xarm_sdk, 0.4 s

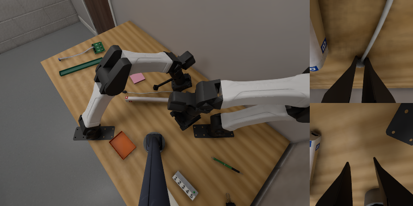R 121 -163 75, 7 11 -99, -83 -54 -12, 39. L 291 -142 14, -3 -47 -88, 100 -4 -1, 15. Camera -97 -1 625, 46 -1 -89, -2 -100 0
right.set_servo_cartesian([120.7, -162.8, 75.3, -173.1, 2.7, -56.6])
right.set_gripper_position(448)
left.set_servo_cartesian([291.4, -142.1, 13.7, -179.2, 27.9, 88.3])
left.set_gripper_position(168)

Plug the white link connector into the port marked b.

right.set_servo_cartesian([120.2, -163.2, 74.7, -173.3, 2.4, -56.8])
left.set_servo_cartesian([289.8, -150.1, 13.8, -179.3, 28.5, 88.4])
left.set_gripper_position(383)
